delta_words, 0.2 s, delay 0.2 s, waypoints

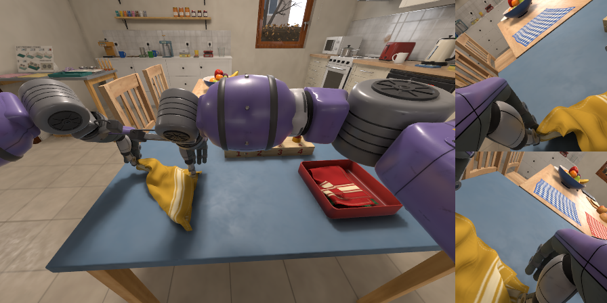R -98 295 353, 0 100 1, -2 -1 100, 28, tips 15 25 124, 21 69 125, 4 68 125, -12 69 122. L -270 283 363, 0 100 1, 0 1 -100, 0, tips 13 -40 125, 20 -52 126, 5 -47 126, -12 -47 122. Base. Camera 338, 0 57 82, 100 0 0

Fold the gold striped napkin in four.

R down 17 near 1 tipaway 0 open 1t500500500i500500500m500500500r500500500 L right 4 down 8 ccw 1 open 1t504480493i499513495m500505497r500499500 B501500500
